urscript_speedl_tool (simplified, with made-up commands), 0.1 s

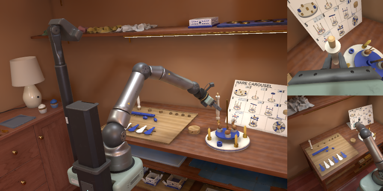R 405 660 1591, 70 71 12, 17 0 -99, 20. Camera 1594, -3 32 95, 100 10 0

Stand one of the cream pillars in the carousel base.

speedl(in_tool([0.094, 0.185, 0.095, -0.30, 0.02, 0.25]), a=5)
rq_move(255)
